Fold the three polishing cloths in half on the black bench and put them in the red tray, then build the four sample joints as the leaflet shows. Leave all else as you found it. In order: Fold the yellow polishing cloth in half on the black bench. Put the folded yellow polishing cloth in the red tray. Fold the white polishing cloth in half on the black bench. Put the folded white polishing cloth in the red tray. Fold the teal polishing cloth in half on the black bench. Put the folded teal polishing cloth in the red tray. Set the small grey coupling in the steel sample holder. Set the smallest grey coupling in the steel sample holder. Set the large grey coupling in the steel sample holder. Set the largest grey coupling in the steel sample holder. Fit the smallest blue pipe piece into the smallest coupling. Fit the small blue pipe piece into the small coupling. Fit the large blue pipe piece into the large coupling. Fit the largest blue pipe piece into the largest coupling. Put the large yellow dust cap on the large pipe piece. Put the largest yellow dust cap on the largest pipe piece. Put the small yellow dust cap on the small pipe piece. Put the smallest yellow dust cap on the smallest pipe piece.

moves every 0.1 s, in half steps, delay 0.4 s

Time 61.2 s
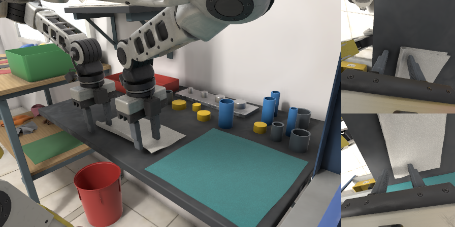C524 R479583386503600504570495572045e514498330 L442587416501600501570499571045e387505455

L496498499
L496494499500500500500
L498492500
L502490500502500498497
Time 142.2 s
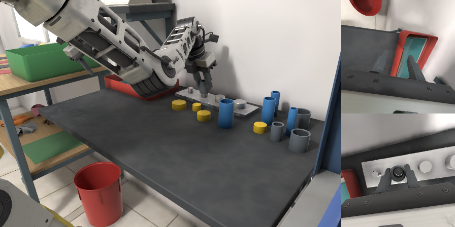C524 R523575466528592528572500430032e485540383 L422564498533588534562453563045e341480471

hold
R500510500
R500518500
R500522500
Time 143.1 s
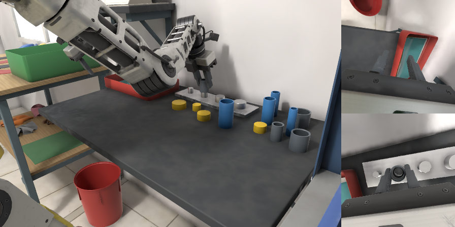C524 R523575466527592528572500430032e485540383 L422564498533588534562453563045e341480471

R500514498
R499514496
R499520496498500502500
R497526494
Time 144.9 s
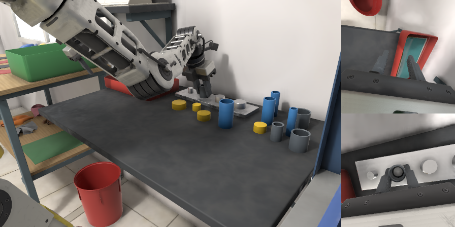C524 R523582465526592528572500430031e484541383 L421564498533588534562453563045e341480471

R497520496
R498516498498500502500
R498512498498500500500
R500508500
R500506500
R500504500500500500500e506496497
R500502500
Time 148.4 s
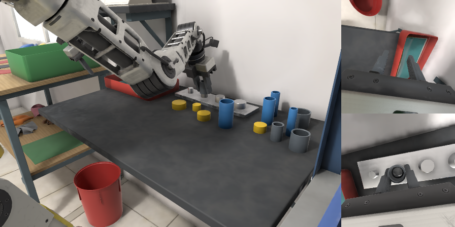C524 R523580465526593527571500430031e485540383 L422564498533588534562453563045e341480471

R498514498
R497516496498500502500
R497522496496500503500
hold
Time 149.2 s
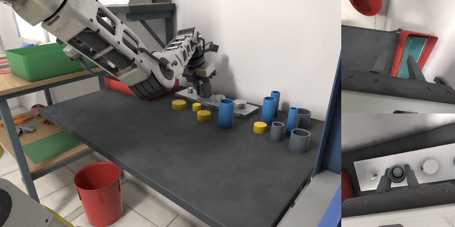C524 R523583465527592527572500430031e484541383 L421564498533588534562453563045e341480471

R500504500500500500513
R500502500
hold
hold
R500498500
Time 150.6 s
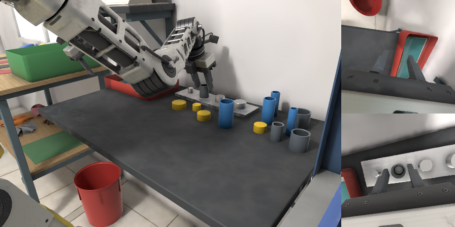C524 R523575465526593527572500430044e486539383 L422564498533588534562453563045e341480471

hold
R507488481500502500497
R516474459500504500496
R520468450500504500500
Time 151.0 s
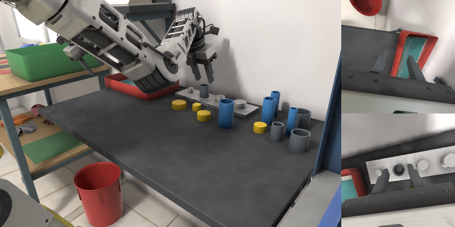C524 R523569465526593527572500430044e487538384 L422564498533588534562453563045e341480471

R522470450498504500500
R529482439498506500500
R535494424500508500500
R540500417500508500500
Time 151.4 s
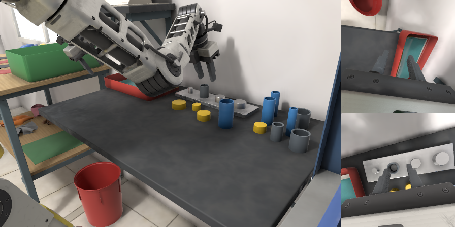C524 R525566460527592527570500429040e488538381 L422564498533588534562453563045e341480471

R540502417500508500497
R540502417500508500500
R540500417498508500500
R541500417498508500500
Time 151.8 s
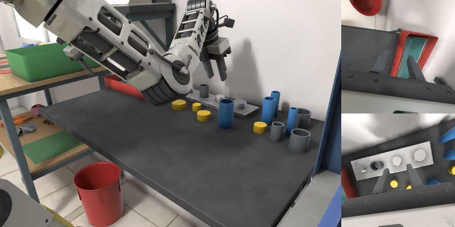C524 R532562445528593525567500426040e492540371 L422564498533588534562453563045e341480471

R541502417500508500500
R540502417500508500500
R540500417500508500500
R540500417498508500500
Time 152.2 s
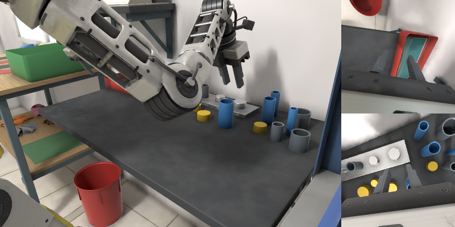C524 R540562427530593523562500422037e495541357 L422564498533588534562453563045e341480471

R538502421498506500500
R537508438500504500500
R533516454
R531518465
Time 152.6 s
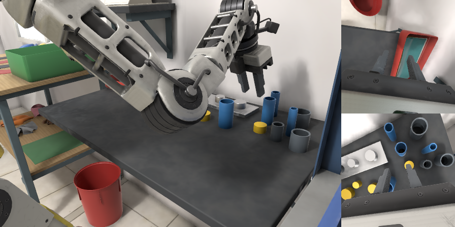C524 R549563409531593522558500418037e496541343 L422564498533588534562453563045e341480471

R528518469
R517522479
R507528491
R502530500
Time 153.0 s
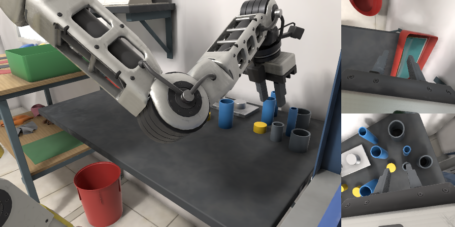C524 R557565397531593521556500417037e495539335 L422564498533588534562453563045e341480471

R498528502
R498518500
hold
hold
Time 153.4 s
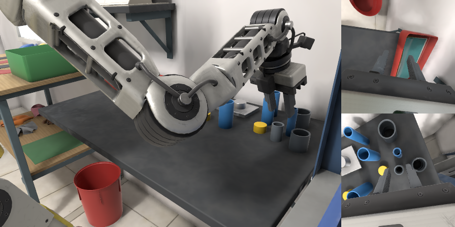C524 R560570393531593521556500417037e494540333 L422564498533588534562453563045e341480471

hold
R500514500
R500530500
R500538500
R500536500
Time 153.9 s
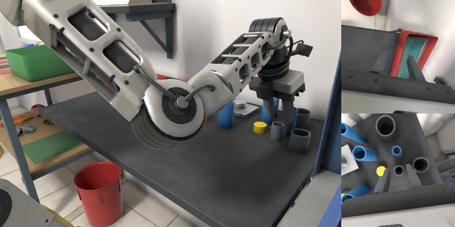C524 R560573393531593521556500417037e493541333 L422564498533588534562453563045e341480471

R500528500
R500520500
R500512500
hold
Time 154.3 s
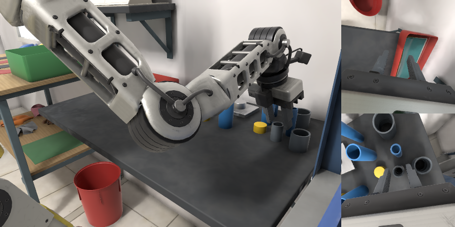C524 R560579393531593521556500417037e492543333 L422564498533588534562453563045e341480471

hold
R500498500500500500482
hold
R500500500
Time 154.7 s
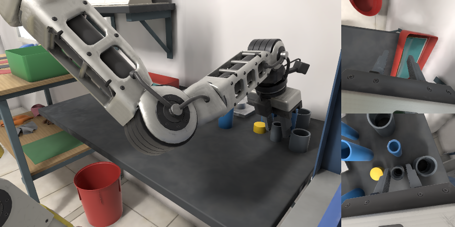C524 R560583393531593521556500417037e491543333 L422564498533588534562453563045e341480471

hold
hold
R500500500500500500490
hold
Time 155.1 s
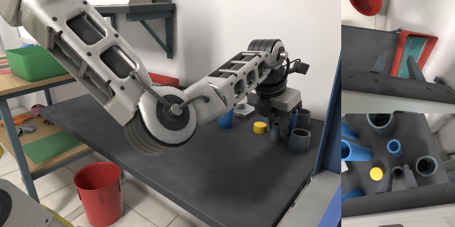C524 R560583393531593521556500417027e491543333 L422564498533588534562453563045e341480471

hold
R500472500
R500446500
R500434502
R500438500
R500438500
R500440502
R496456511
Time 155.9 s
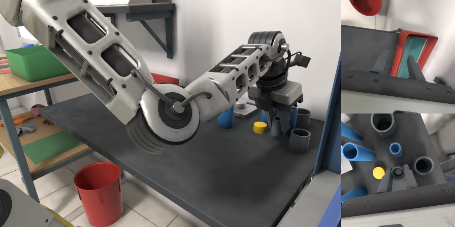C524 R560577393532593521556500417027e492542333 L422564498533588534562453563045e341480471

R487474522500498500500
R473488549500496500500
R461496571500494500500
R454502580500494500500
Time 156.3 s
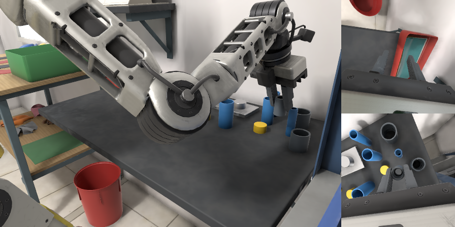C524 R560564394532593521556500417027e496538333 L422564498533588534562453563045e341480471

R454500582500494500500
R454500582500494500500
R454500582502494500500
R454502582502494502500
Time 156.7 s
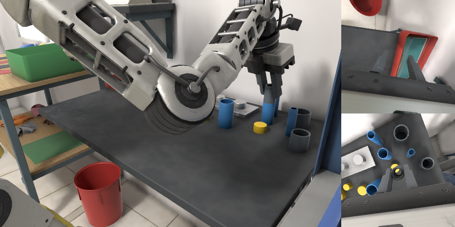C524 R555560403531593521558500418027e498538338 L422564498533588534562453563045e341480471

R454500580500494502500
R454500580500494500500
R454500582500494500500
R454500582502494500500
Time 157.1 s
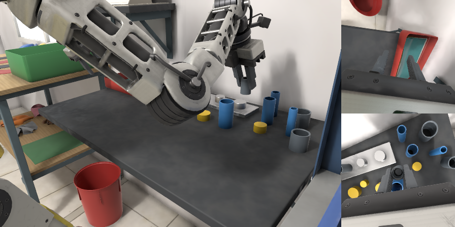C524 R544560421530593523561499421027e497540350 L422564498533588534562453563045e341480471

R454498580502494500500
R454500580500494500500
R454500582500494500500
R454500582502494500500
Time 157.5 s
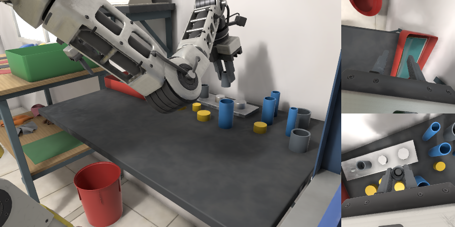C524 R534560438529593524564500424027e495540364 L422564498533588534562453563045e341480471

R454498580502494500500
R454498580500494500500
R458502578500494500500
R469512558
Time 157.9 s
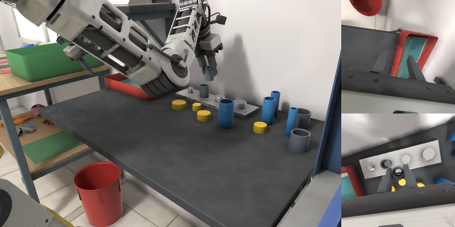C524 R524560456528593525568500426027e491538378 L422564498533588534562453563045e341480471

R481522533502498500500
R492528513
R496530503500498500500
R500530500
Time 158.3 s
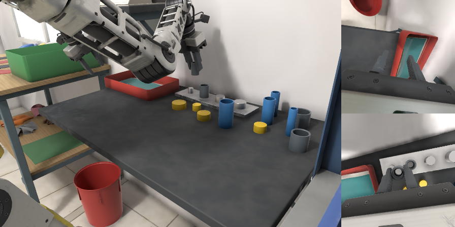C524 R515560473527593526571500429027e484533392 L422564498533588534562453563045e341480471

R500530500
R500530500
R500528498
R500518500
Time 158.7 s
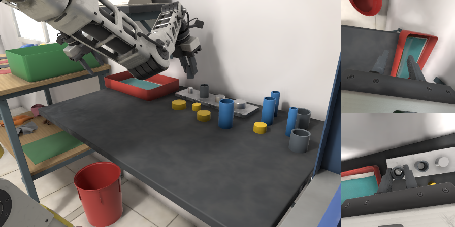C524 R512566477526593527572500430027e482533394 L422564498533588534562453563045e341480471

hold
hold
hold
R500506500
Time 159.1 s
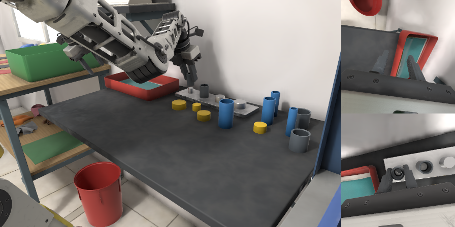C524 R512572477526593527572500431027e481535394 L422564498533588534562453563045e341480471

R500512500
R500516498
R500514500
R500514500
R500514500
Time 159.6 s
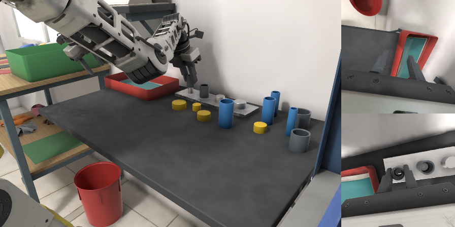C524 R512574478526593527572500430027e480535394 L422564498533588534562453563045e341480471

R500514500
R500514500
R498514498
R498516498498500502500
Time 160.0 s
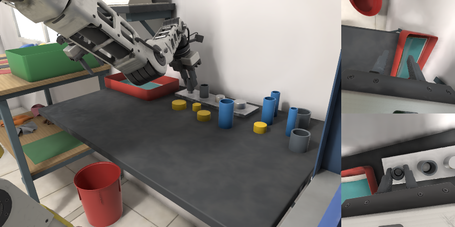C524 R512577477526593527572500430027e480536393 L422564498533588534562453563045e341480471

R497522496
R497528494
R497530494496500503500
hold
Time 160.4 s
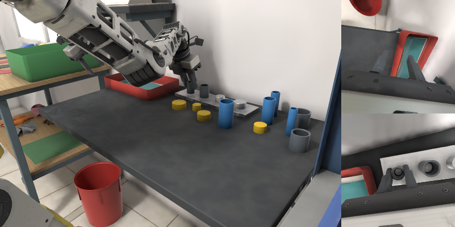C524 R512579477527592527572500430027e479537393 L422564498533588534562453563045e341480471

hold
R497524494496500503500
R497516496
R500510498498500502500
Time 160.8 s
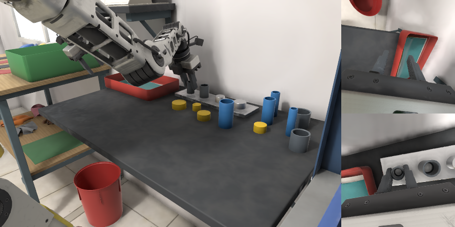C524 R512579477526592527572500430027e479536393 L421564498533588534562453563045e341480471

R500506498498500500500
R500502500
hold
R500500500500500500500
hold
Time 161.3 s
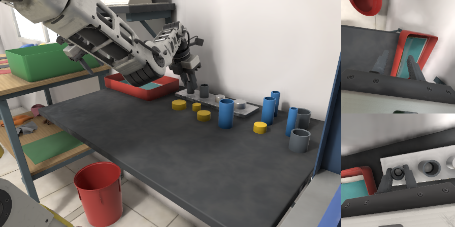C524 R512579477526593527572500430027e479537393 L422564498533588534562453563045e341480471

hold
hold
R500498500
hold
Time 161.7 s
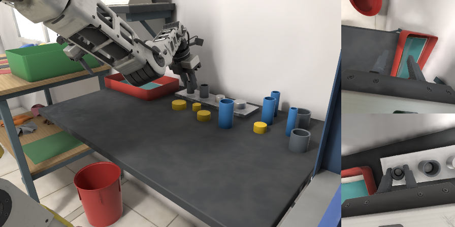C524 R512579477526593527572500430027e479536393 L422564498533588534562453563045e341480471

R500496500
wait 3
R500492500
R500484500
R500480500
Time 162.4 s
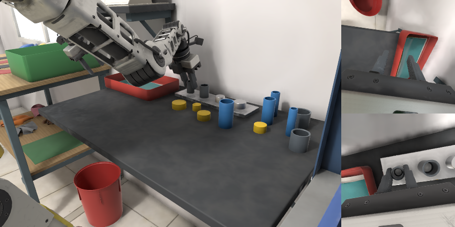C524 R512579477526593527572500430027e479536393 L422564498533588534562453563045e341480471

R500480500
R500478500
R500480500
R500488500
